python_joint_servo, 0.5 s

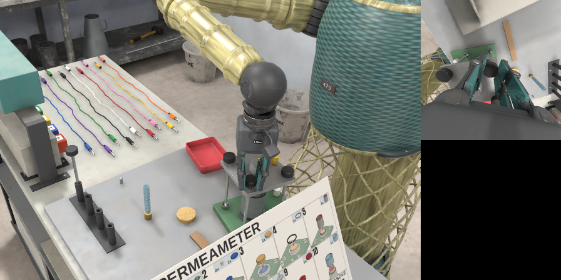R joints 105 10 84 102 -77 -84 -149, 600 205 220, 1 0 -100, 87 -49 1, 26. Torso joints 619. Base. Camera 1047 772 840, -41 -69 -59, -87 49 4
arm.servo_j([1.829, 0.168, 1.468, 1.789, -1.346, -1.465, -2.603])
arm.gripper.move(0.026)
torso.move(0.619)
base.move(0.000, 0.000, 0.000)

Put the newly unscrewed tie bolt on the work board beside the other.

arm.servo_j([1.897, 0.169, 1.500, 1.765, -1.268, -1.503, -2.382])
arm.gripper.move(0.021)
